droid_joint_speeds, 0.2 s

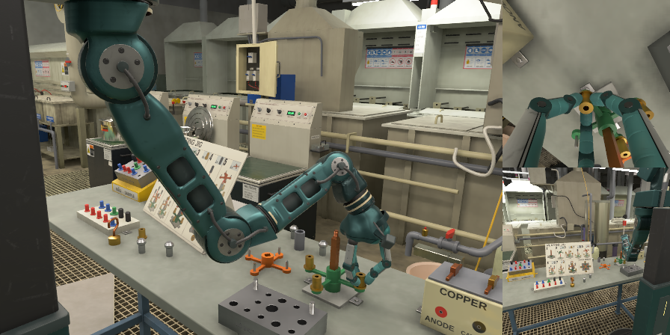R joints 21 24 96 -26 -89 -145, 498 -209 63, -1 0 -100, -46 89 0, 13, tips 0 -15 152, 13 8 152, -13 7 151. Torso joints 718. Base. Camera -225 -583 491, 70 68 -24, 70 -71 1

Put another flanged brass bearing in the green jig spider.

[0.00, -0.01, -0.01, 0.00, 0.02, 0.01, 1.00, 0.000, 0.000, 0.000, 0.000, 0.000, 0.000, 0.000, 0.000, 0.000, 0.000, 0.000, 0.000, 0.00]
